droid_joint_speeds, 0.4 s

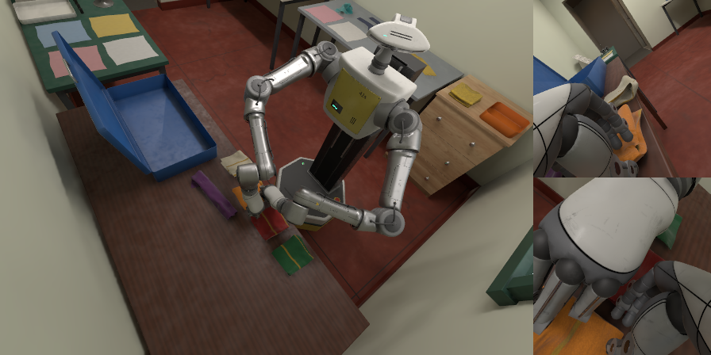R joints 84 18 -88 68 99 -57 -26, 675 73 811, 0 -32 -95, 1 95 -32, 23, tips 15 31 134, 26 70 135, 7 70 135, -11 44 72. L joints 43 45 -46 102 99 -54 -47, 587 73 810, 0 -32 -95, 1 95 -32, 23, tips 15 -31 134, 26 -70 135, 7 -70 135, -11 -44 71. Torso joints 678. Base. Camera 1000 395 1776, -41 -35 -84, -79 59 14

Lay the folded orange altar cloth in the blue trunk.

[-0.09, 0.09, 0.15, 0.09, 0.04, 0.16, -0.09, 0.72, 0.001, -0.007, 0.000, 0.000, 0.006, 0.000, 0.000, 0.005, 0.000, 0.000, 0.000, 0.000, 0.17, 0.08, -0.16, 0.09, -0.20, -0.10, 0.29, 0.72, 0.000, 0.007, 0.000, 0.000, -0.006, 0.000, 0.000, -0.006, 0.000, 0.000, 0.000, 0.000, 0.001, 0.000, 0.000, 0.000]
